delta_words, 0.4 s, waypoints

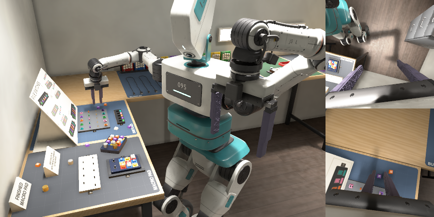R -394 650 1460, -13 94 32, 93 0 38, 30. L 182 366 580, 0 100 0, 65 0 -76, 128. Base. Camera 1492, 0 43 90, 100 1 0

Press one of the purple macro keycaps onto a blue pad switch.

R down 8 near 1 cw 1 close 5 L right 0 B500500500
